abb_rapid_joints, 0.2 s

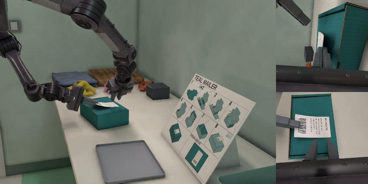R joints 68 36 -106 67 -30 22 39, 557 -115 133, 11 61 -78, 99 -8 7, 22. L joints 22 12 -95 66 56 -26 -41, 488 -39 99, 92 -22 -34, -34 3 -94, 0. Torso joints 924. Base. Camera -102 -1261 535, 54 79 -27, 83 -56 1
T_ROB_R: MoveAbsJ [67.6,36.1,-105.5,67.1,-30.2,22.3,38.7], vmax, fine, tool0;
T_ROB_R: g_MoveTo 22.1;
T_ROB_L: MoveAbsJ [22.4,11.7,-95.0,66.1,56.1,-25.8,-41.2], vmax, fine, tool0;
T_ROB_L: g_MoveTo 0.3;
Set_torso [924.0];
Set_base [0.0,0.0,0.0];

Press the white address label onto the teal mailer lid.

T_ROB_R: MoveAbsJ [67.6,35.9,-105.5,66.8,-30.2,22.3,38.7], vmax, fine, tool0;
T_ROB_L: MoveAbsJ [22.4,11.7,-94.9,66.0,55.9,-25.8,-41.1], vmax, fine, tool0;
T_ROB_L: g_MoveTo 3.3;
Set_base [0.1,0.0,0.0];
